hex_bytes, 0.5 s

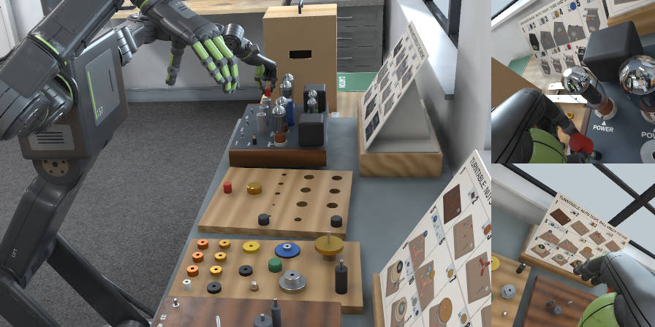R -94 282 940, 0 100 0, 92 0 -40, 96, tips 15 -12 123, 21 106 124, 4 106 125, -13 107 122, -28 104 102. L 28 608 1873, 1 100 0, -86 1 -52, 7, tips 16 -31 124, 16 -62 126, 7 -44 66, -10 -42 59, -21 -41 53. Base. Camera 735, -3 42 91, 100 7 0

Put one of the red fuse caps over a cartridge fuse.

8008008008008008000008008008008008008008008008008008008008008008007BF82D86B8177FE802FFF800800800800800800800800800800800800800800800800800800
